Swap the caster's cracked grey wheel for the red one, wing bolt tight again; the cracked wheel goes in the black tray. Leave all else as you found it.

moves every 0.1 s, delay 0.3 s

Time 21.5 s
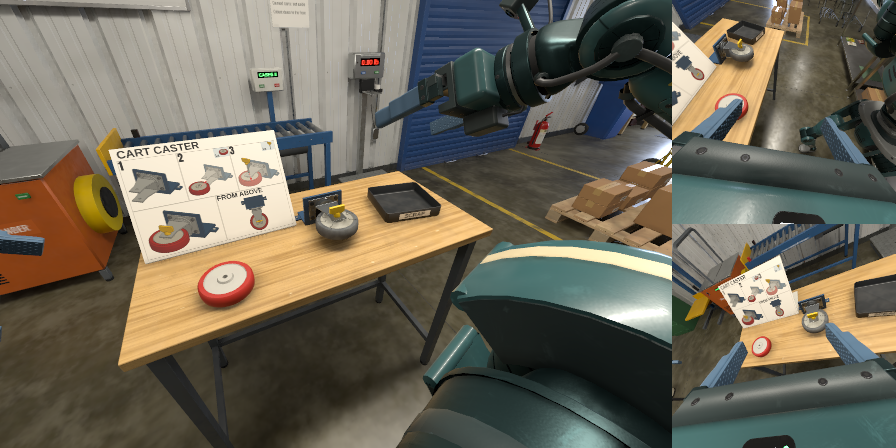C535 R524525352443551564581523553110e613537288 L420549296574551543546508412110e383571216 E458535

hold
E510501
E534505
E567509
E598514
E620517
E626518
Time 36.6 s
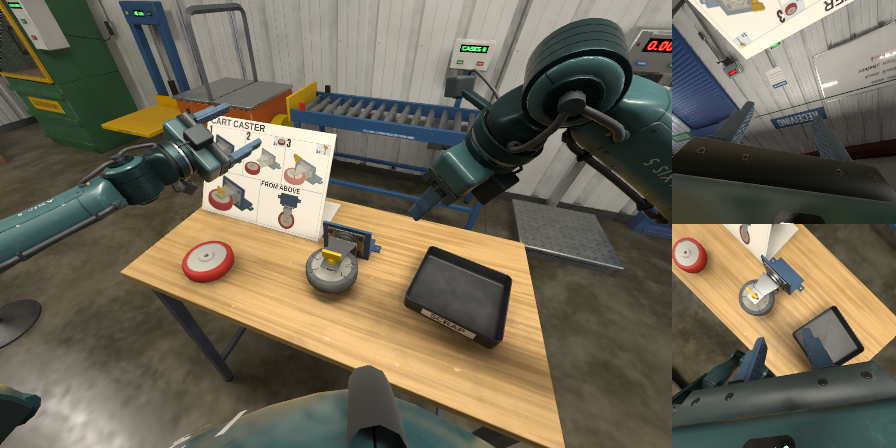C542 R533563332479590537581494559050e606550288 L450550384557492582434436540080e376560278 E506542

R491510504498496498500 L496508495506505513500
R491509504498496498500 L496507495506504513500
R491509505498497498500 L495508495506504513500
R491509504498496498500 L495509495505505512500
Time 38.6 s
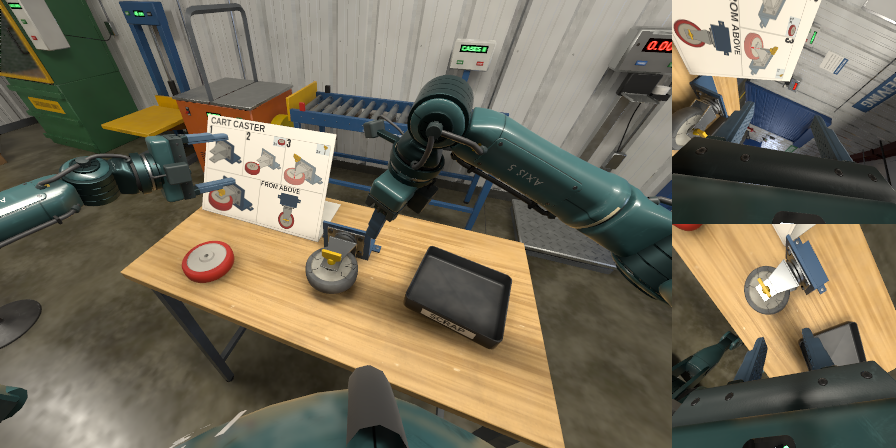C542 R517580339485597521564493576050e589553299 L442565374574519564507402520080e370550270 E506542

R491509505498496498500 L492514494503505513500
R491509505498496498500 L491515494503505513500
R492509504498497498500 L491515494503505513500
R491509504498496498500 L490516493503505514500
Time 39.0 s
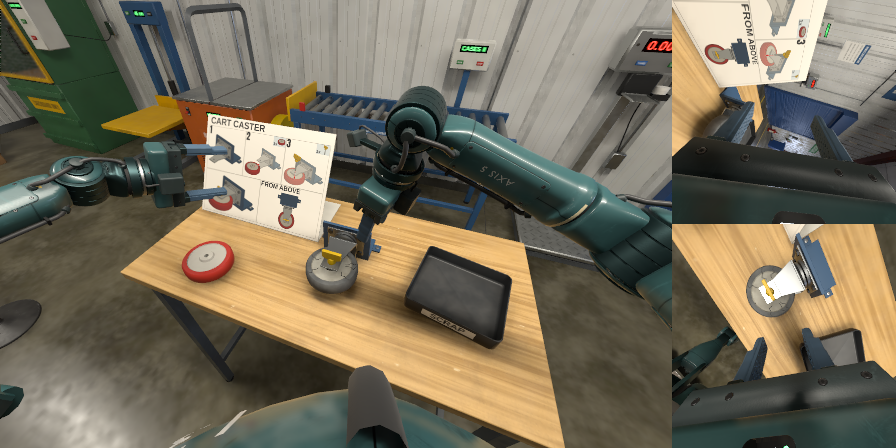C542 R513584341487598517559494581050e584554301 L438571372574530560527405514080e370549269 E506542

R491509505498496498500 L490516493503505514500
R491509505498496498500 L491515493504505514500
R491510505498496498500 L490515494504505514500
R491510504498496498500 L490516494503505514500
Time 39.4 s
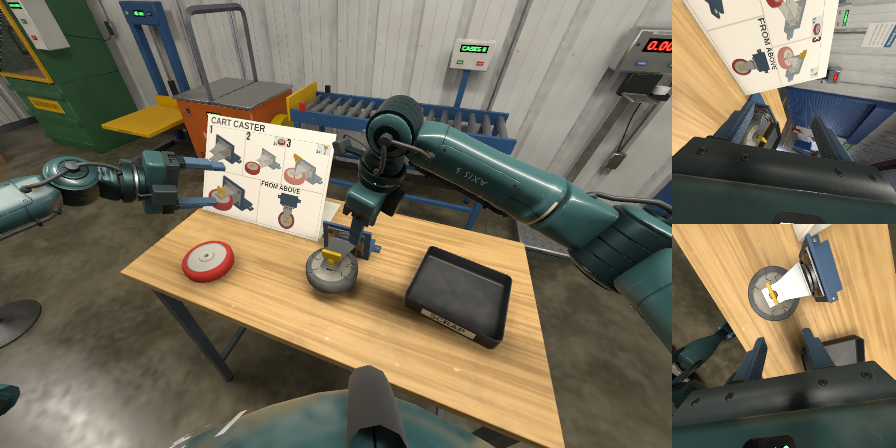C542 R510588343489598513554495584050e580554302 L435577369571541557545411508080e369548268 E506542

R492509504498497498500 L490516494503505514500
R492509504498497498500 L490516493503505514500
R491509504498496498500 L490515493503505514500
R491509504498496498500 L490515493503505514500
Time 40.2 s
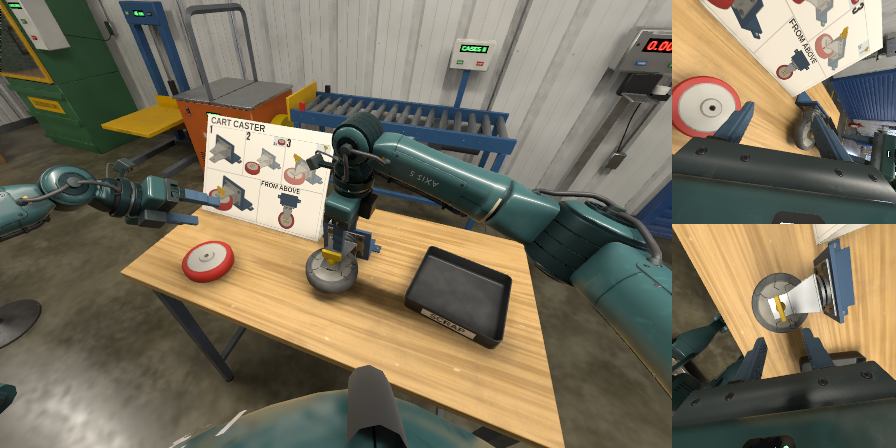C542 R502596347494600505544498590050e568554305 L426591363557564552578438491080e368546265 E506542

R494506503499497499500 L489515494503505514500
R495505503499498499500 L489515493503505514500
R496504503499498499500 L489515493503505514500
R496504502499498499500 L489515494503505514500
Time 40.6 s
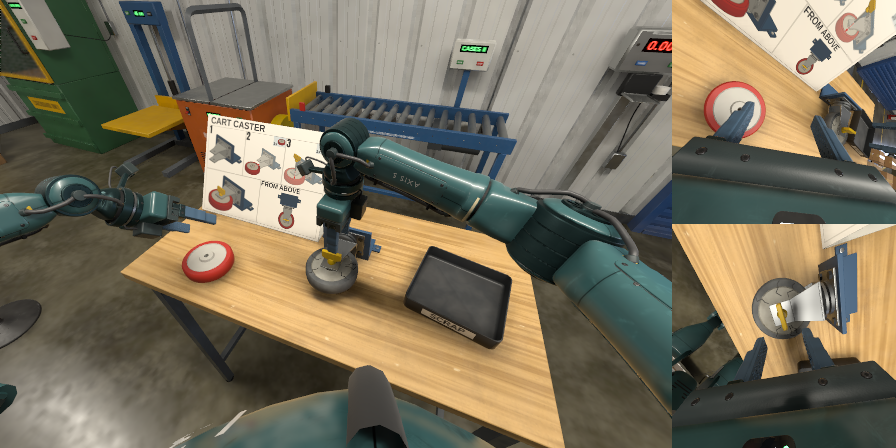C542 R499600349497600503539499592050e562555306 L420598360544573551589460480080e367546264 E506542

R496504501499499499500 L489514495503505514500
R497504501499499499500 L490513495503505513500
R498503501 L491511495503504511500
R499502501500499500500 L493509496502503509500
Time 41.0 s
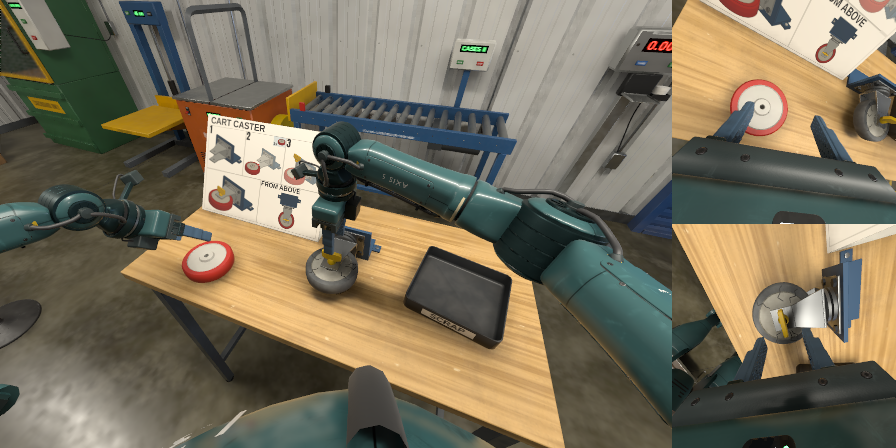C542 R497601350499600501537500593050e558554306 L416605358532579552594481472080e367545263 E506542

R499501501 L495506498501502506500
L498504499500501504500
L499502499
R499500500
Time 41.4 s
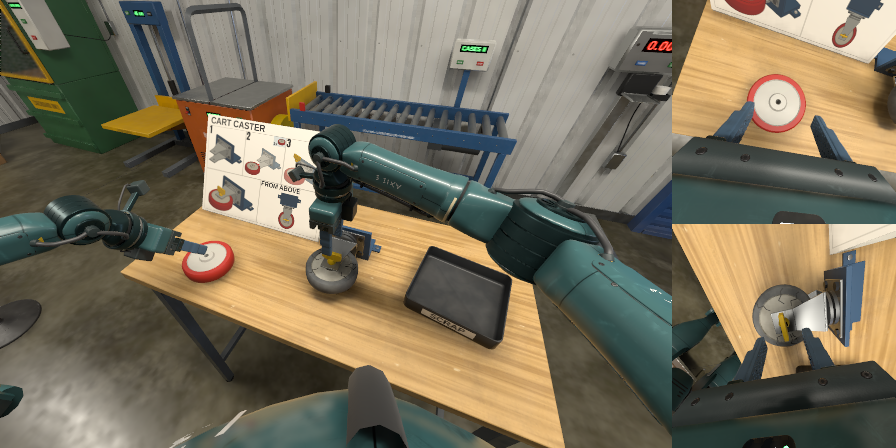C542 R496603350499600500535500594050e557554306 L412609356522581554594497466080e367546262 E506542

hold
R500500500
hold
hold
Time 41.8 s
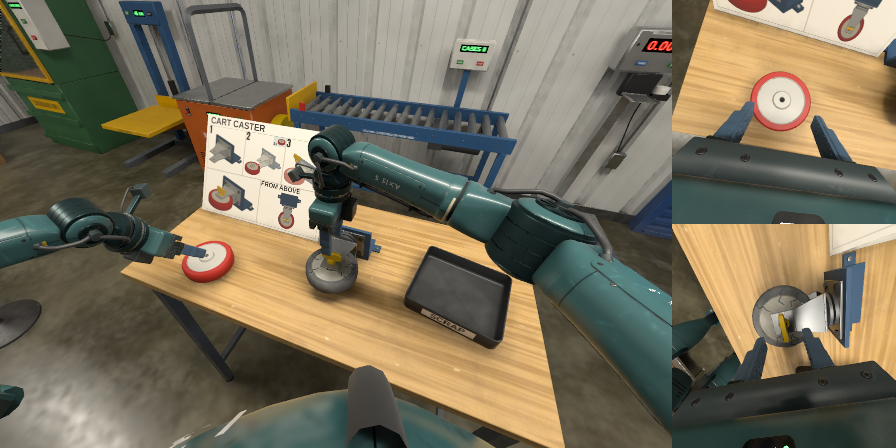C542 R496603350499600500535500594050e556554306 L411610355520582553594500465080e367546262 E506542

R500514500500500499476 L507507521
R500526501 L515515542501501500500
R500526502 L518518549
R500519500499500500460 L517518547
R500509499 L513520539
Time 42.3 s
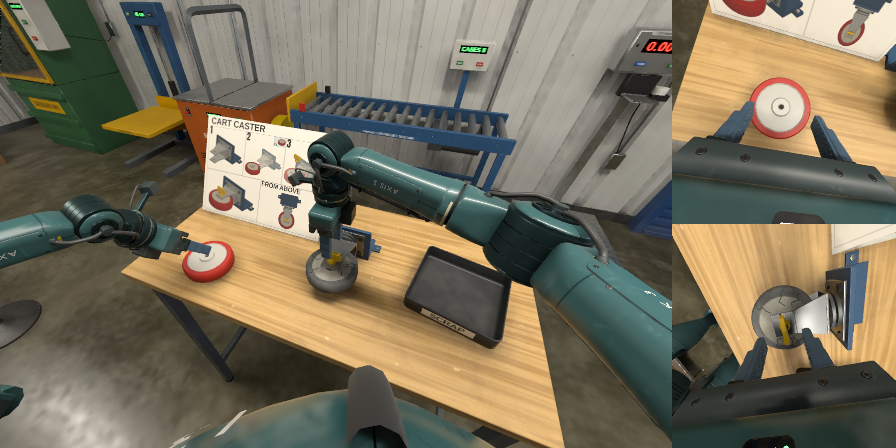C542 R496608350500600500535500594040e556557306 L415613364520582554594500465080e370551270 E506542

L509523528
L505526513
R500500501 L500527499
L495518487
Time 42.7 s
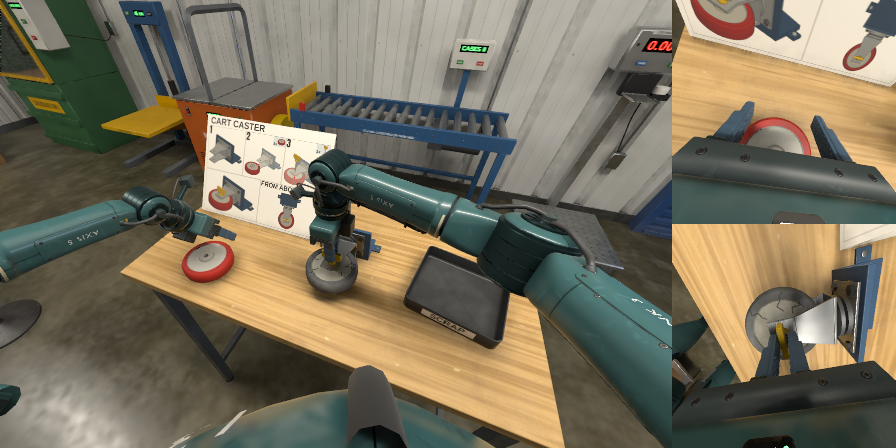C542 R496613350500600499535501594008e555559305 L420622381521582553593500465080e381560285 E506542

L491506479
L490501473
L489502469
L489502468
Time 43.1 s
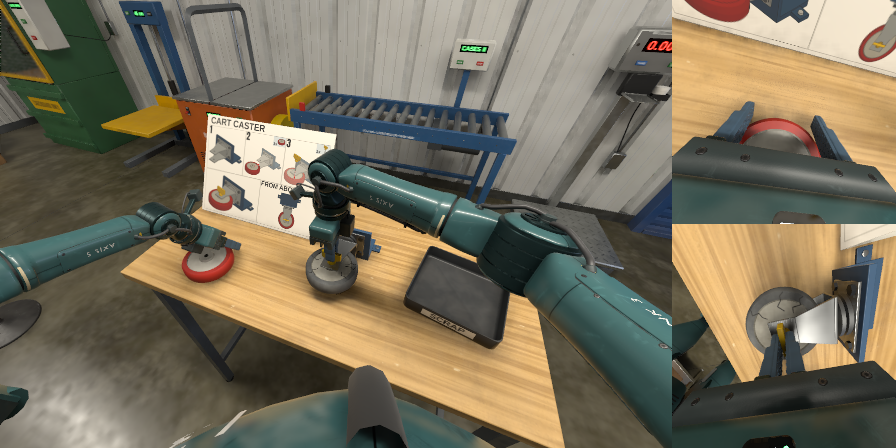C542 R496613350500600499535501594007e555559305 L419630377520582554594500465080e379562282 E506542

L490502470
L492502477
L494502484
L497502492
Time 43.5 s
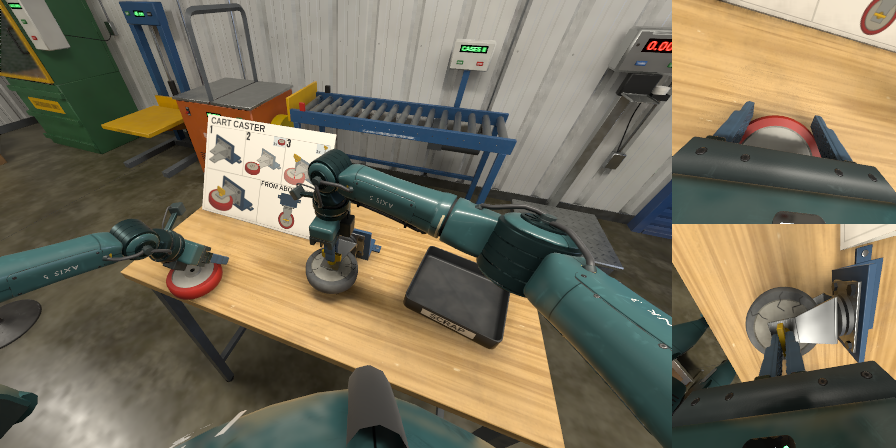C542 R496613350500600499535500594007e555559305 L414630364520581554594500465080e372557272 E506542

L499498498
L500482500
L499463498
L494461486
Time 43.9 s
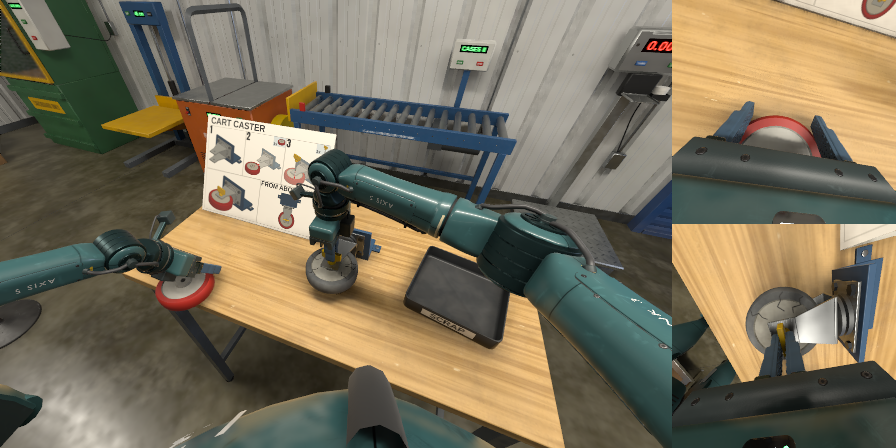C542 R496613350500600499535500594007e555559305 L413630360520582554594500465080e371555269 E506542

L489469473
L487476467
L487480466
L490486474
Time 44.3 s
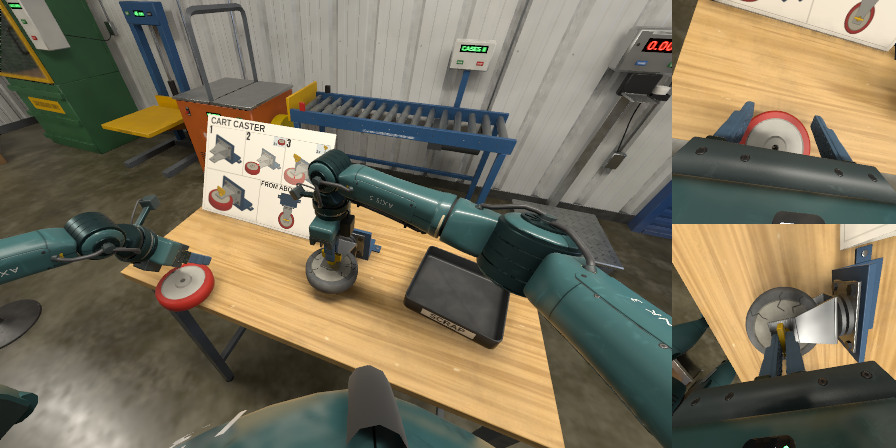C542 R496613350501600499535500594007e555559305 L410614353520582554594501465080e366546261 E506542

L494492484
L497498493
L499500498
hold
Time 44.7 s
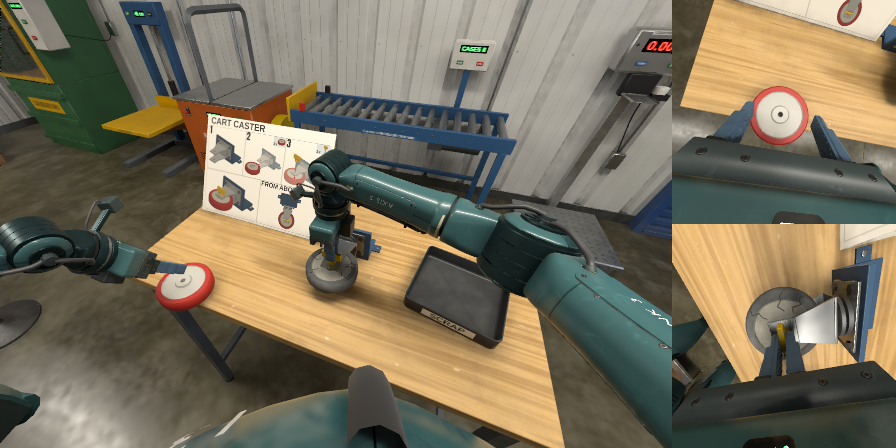C542 R496613350500600499535500594007e555559305 L406608342520582554594501465080e364537251 E506542

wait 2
R500500501501477500500
R500500501501455500500
R500500501500446500500
R500501501500449501539
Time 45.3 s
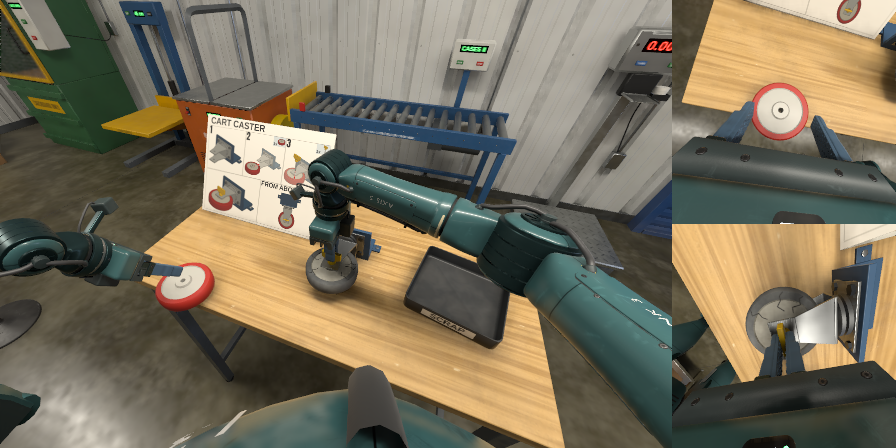C542 R496613350501600500531500595007e555559305 L406607341520582554593500464080e364536249 E506542

R500501501500468501500
R500501501500488500500
hold
hold
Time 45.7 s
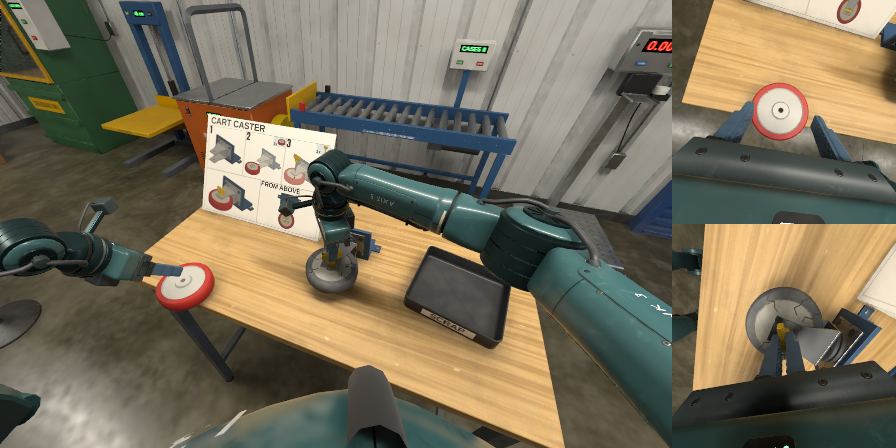C542 R496614350500600500460500592011e556557306 L406607341520582554593500464080e364536249 E506542

hold
hold
hold
hold
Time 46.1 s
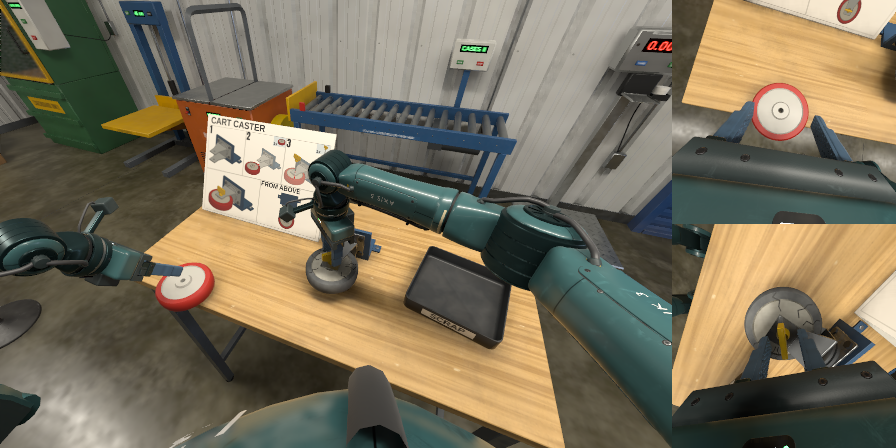C542 R496614350501600500456500590046e555557306 L406607341520582554593500464080e364536249 E506542

hold
R502500495 L509501499499498494470
R503499489500501500500 L517502498499496488500
R495500485500505500500 L520503497499496486500
R487500483500509500500 L520502497498496486500
R491500481500511500500 L520502498498496486500
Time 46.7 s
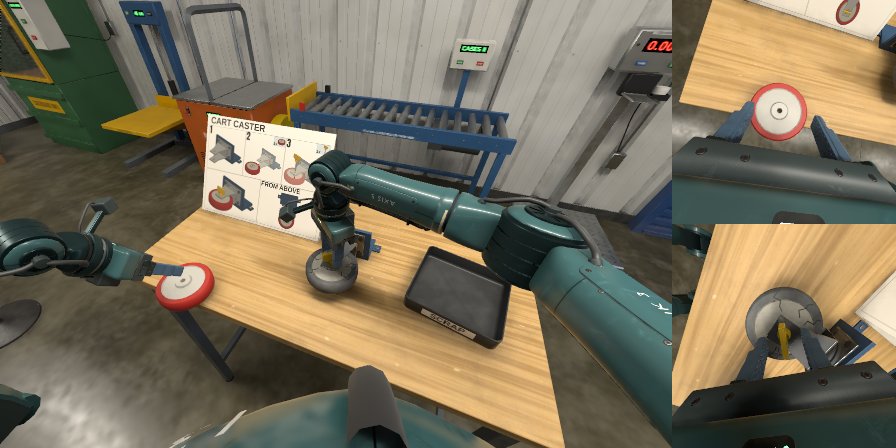C542 R496614350501600500456500590046e557557305 L408608341523581554594497466078e364536249 E506542

R504500482500511500500e513508497 L519502498499496487500
R515500487499511500500 L520502497499496487500
R523500497499511500500 L520501497498497486500
R521500508500511500500 L522502497498497485500
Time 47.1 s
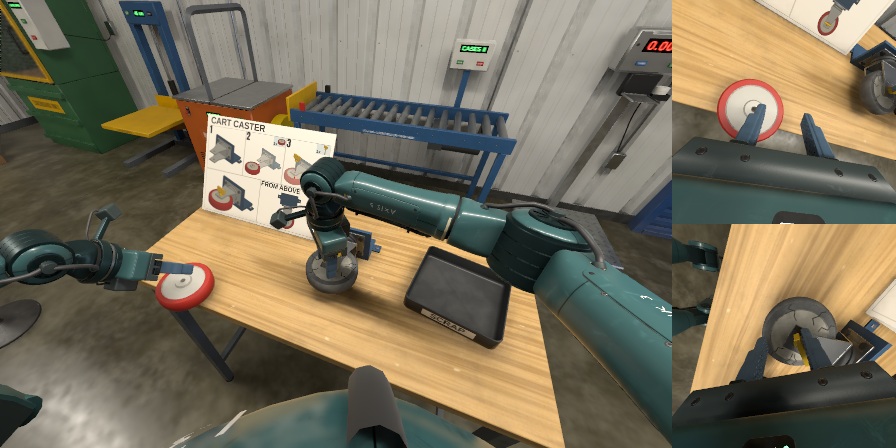C542 R493613341500600501468499595047e560559304 L418609340538575554592473473050e365537250 E506542

R516500516500511499500 L524502498498496484500
R503500519500511499500 L526503498498495483500
R491500519500511500500 L525503497498495483500
R485500513500509500500 L520502498499497486500
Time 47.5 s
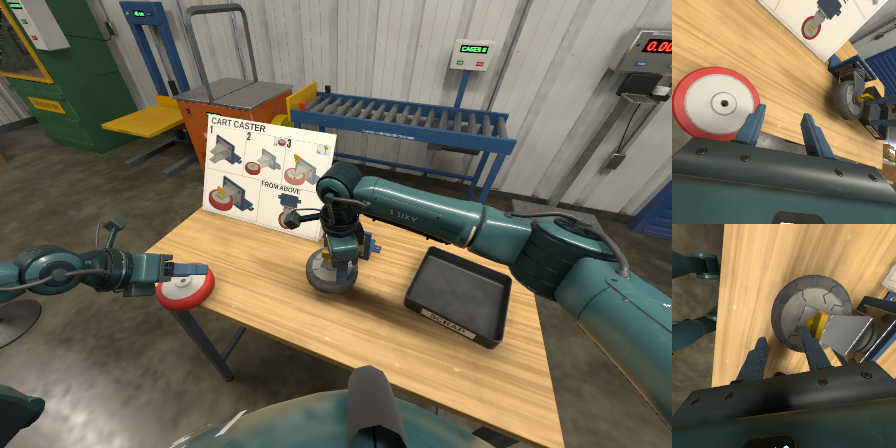C542 R500614340500600500482500598046e566560304 L425610339549568554587456478050e365539251 E506542

R484499504500507500500 L514502499499498491500
R483499500501505500500 L513501499499498492500
R483500500501504501500 L512501499499498492500
R486500497500505501500 L512502499499498492500
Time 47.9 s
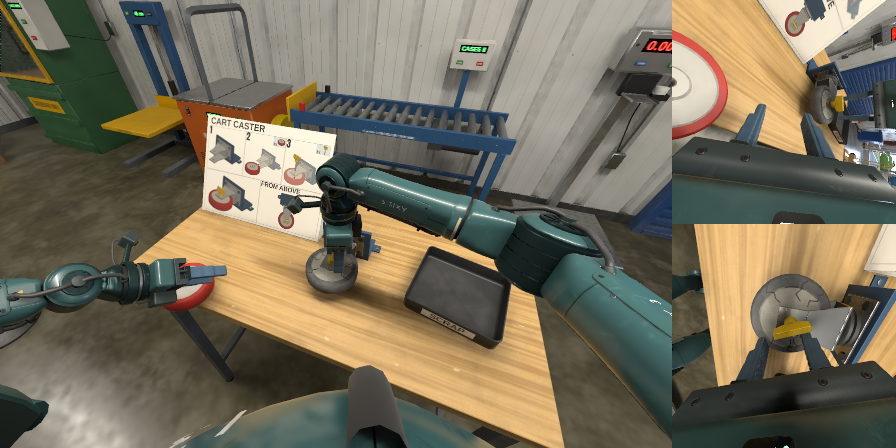C542 R498614347501600499499501600046e558559305 L436611338561555557574434485050e365543255 E506542

R489500493500506500500 L512502499500497492500
R491500490500506500500 L512502498500497492500e501511501
R493500489500505500500 L512503498499498492500e502513501
R499500485500507500500 L517502499499497489500e503523497
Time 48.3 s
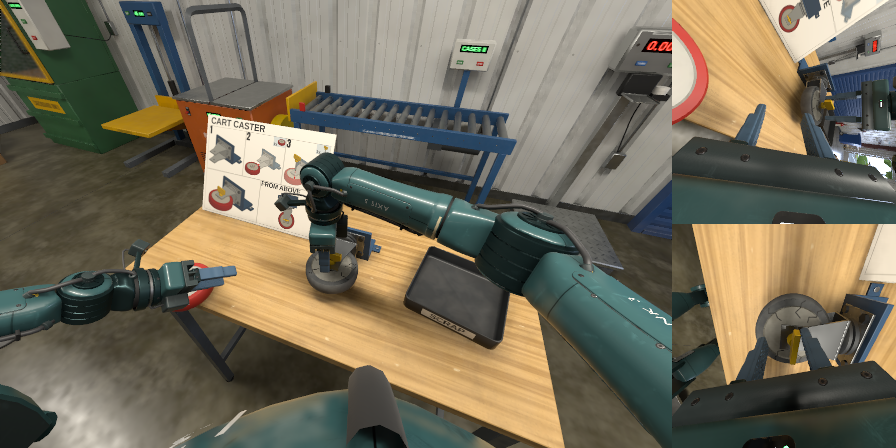C542 R492613347500600500506500600046e554559305 L441612337565550557567427488050e366545256 E506542

R509500483500510500500 L520505498499496488500e505531495
R519500488499511500500 L520505498499496488500e506533492
R523500496499511500500 L520505498499497489500
R520500508500512500500 L519506498499497489500
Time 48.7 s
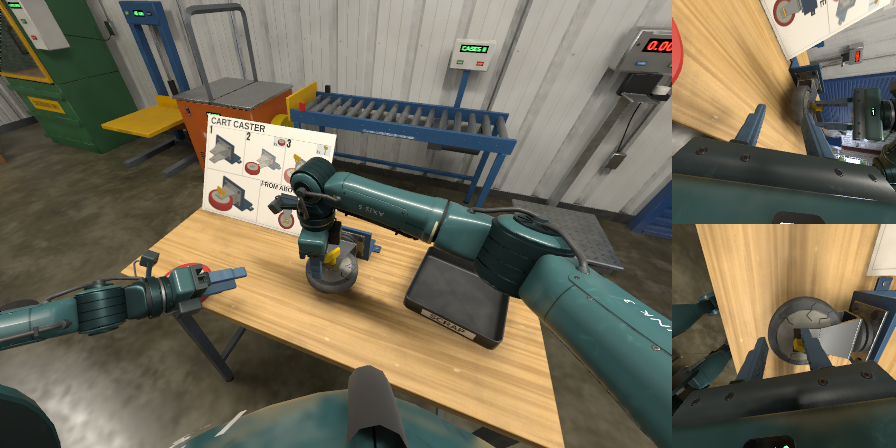C542 R490613341501600500518499598047e557561304 L448614336569541560555417492050e367556255 E506542

R512500517500512500500 L519506498499497489500
R499500522499511499500 L519507498499497490500
R487500522500511499500 L520507499499497490500
R477499515501511500500 L523508498498497488500
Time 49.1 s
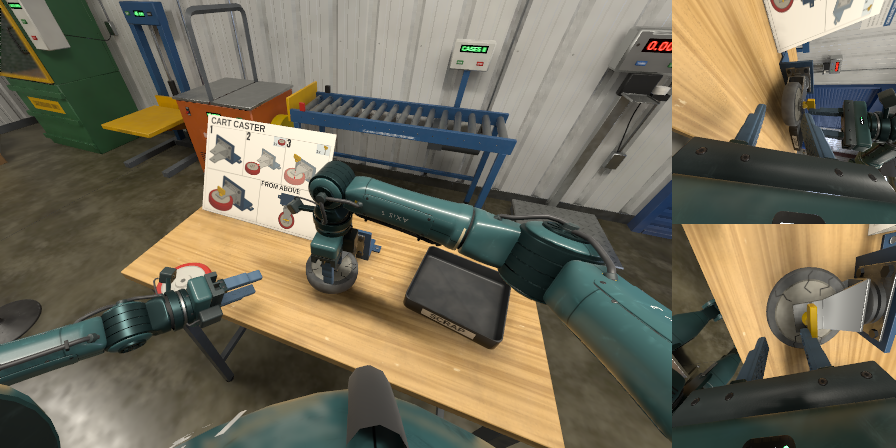C542 R497613340500600500532500595045e562562304 L456615336572530562542409495050e370567252 E506542

R472499506501511501500 L525509497498496487500
R477500494500511500500 L525509497498496487500
R486500485500510500500 L524509497499497488500
R498500480500510501500 L521507497499497490500
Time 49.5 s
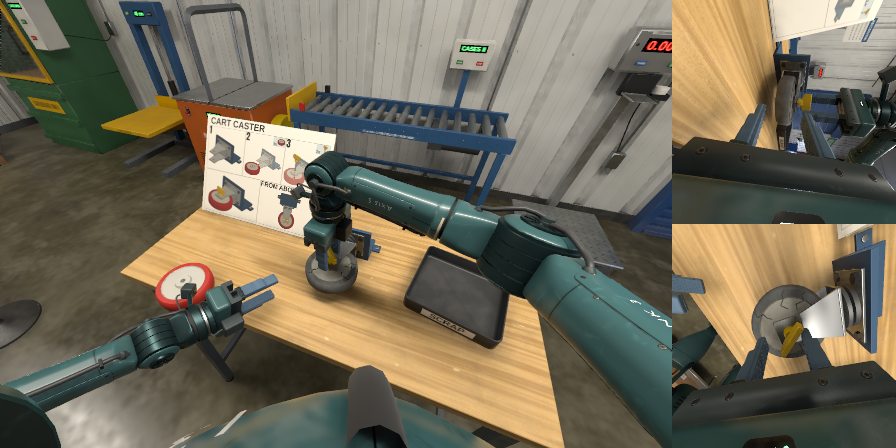C542 R491613349500600499550500586046e550559305 L467619335573518566524403500050e379585247 E506542

R510499480500511500500 L515505498499497492500
R519499487500511500500e523510498 L510504499499498494500
R522500497500511500500 L507502499
R517501510499511500500 L503501500500500499500
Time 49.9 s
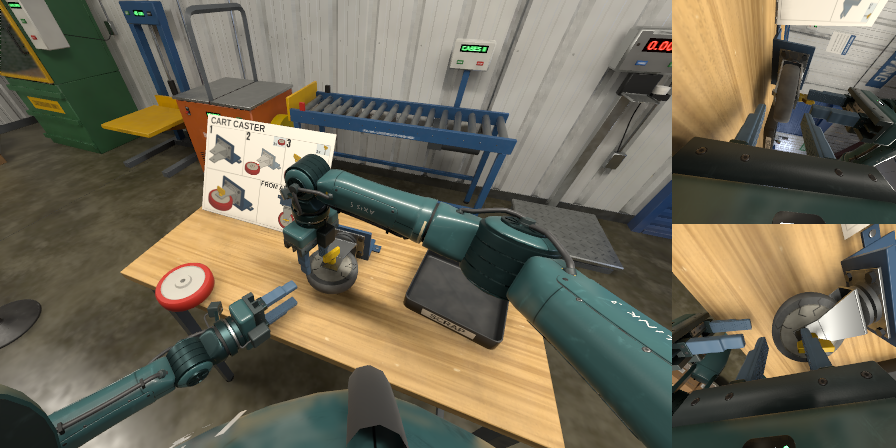C542 R487613344500600500562500578046e551560304 L475623334572507569508400502050e387595244 E506542

R509501520499512499500
R497500525499512499500
R486500525500511500500
R479500517501510500500
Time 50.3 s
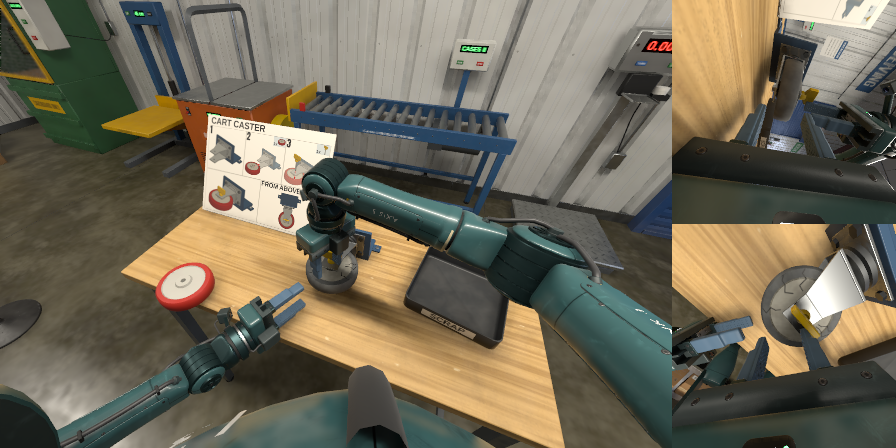C542 R495613344500600500576500565045e557562304 L478624334571504570503400503050e391598243 E506542

R477500506501510500500
R483499493500511500500
R489499482500511501500
R500500478500510500500
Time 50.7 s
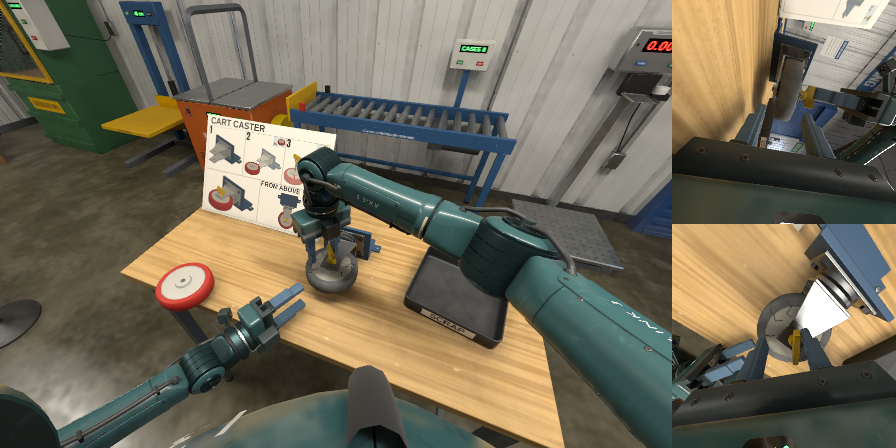C542 R489613352501600499586500551047e545559304 L478624334571504570503400503050e391598243 E506542

R511500480500511500500
R517500489500511500500
R519500501499511500500
R515500514499511499500
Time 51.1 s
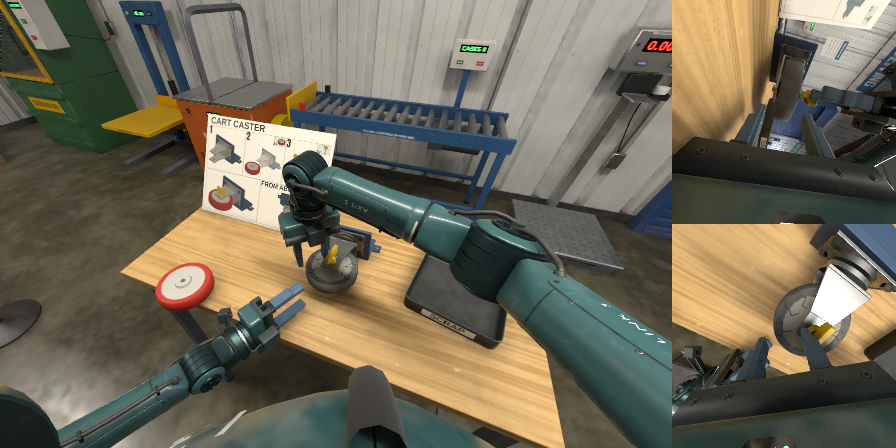C542 R486612345500600500593500536046e550562304 L479624334571504570503400503050e391598243 E506542

R511501522500511499485
R509500518500507500500
R510500510
R507500503
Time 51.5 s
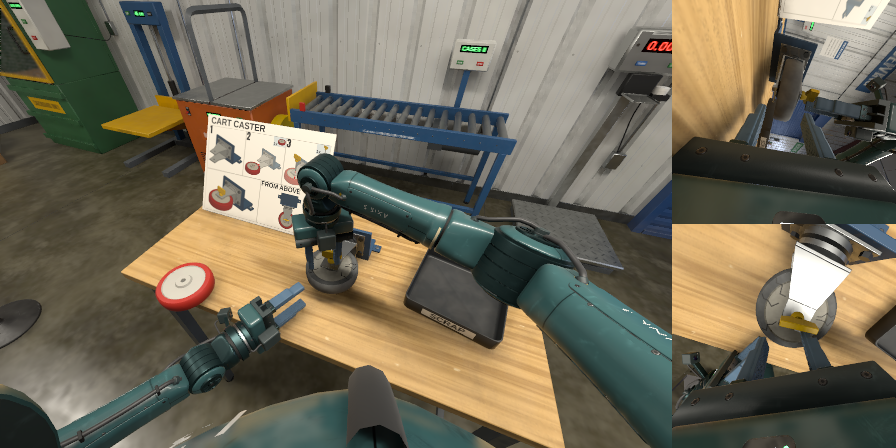C542 R492612346500600500598500522045e554563304 L479624334571504570503400503050e391598243 E506542

hold
hold
hold
hold
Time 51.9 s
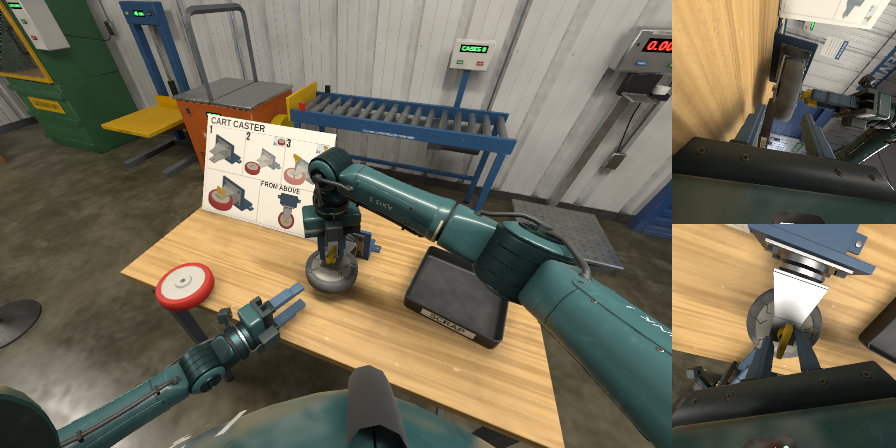C542 R496612350500600500599500516030e555562304 L478624334571504570503400503050e391598243 E506542

R500500500500500500470
hold
hold
hold
hold
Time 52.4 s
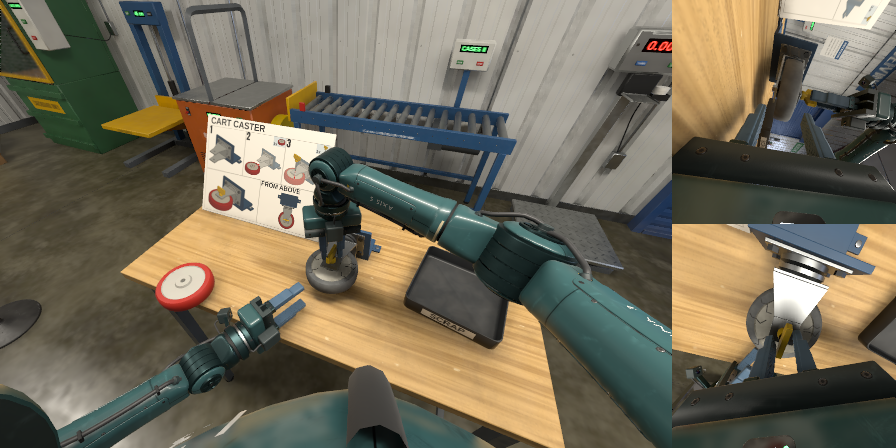C542 R496612350500600500599500516016e555562304 L479624334571504570503400503050e391598243 E506542

hold
R500500501500488500500
R500500501500467500500
R500500501500454500500
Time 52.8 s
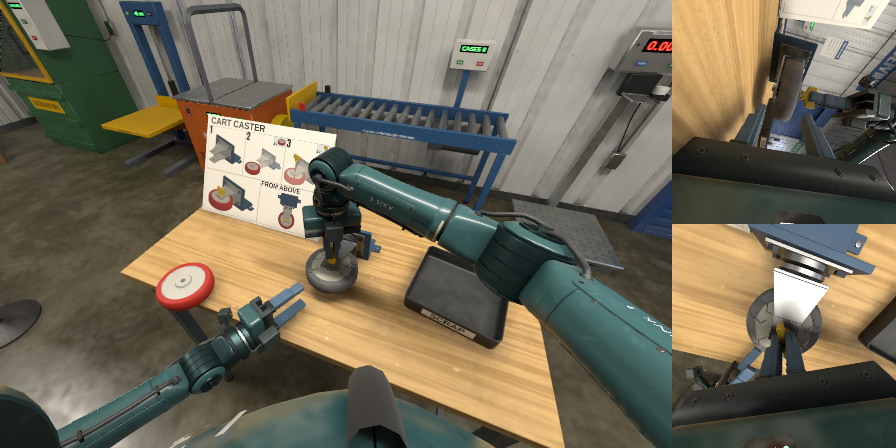C542 R496612350500600500599500516007e555562304 L479624334571504570503400503050e391598243 E506542

R500500501500449500500
R500500501500461500500e500499500
R500500501500481500500
hold
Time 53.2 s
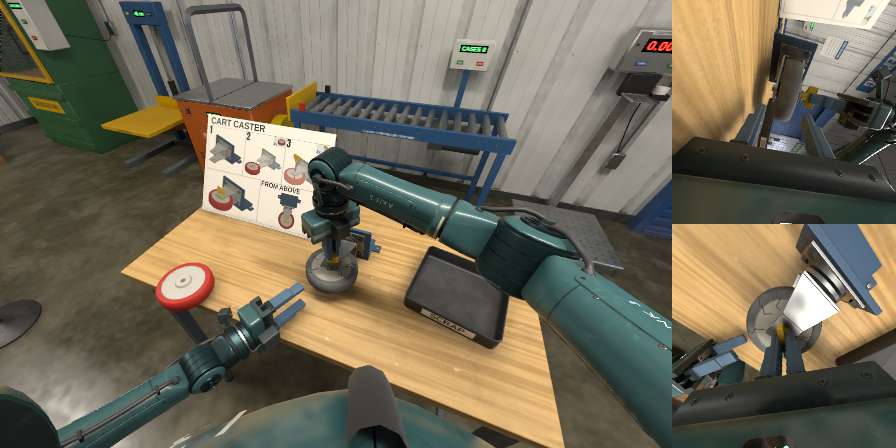C542 R496612350501600500578500563007e555560305 L478624334571504570503400503050e391598243 E506542

hold
R500498501
R500496501500497501500
R500496501500478501500
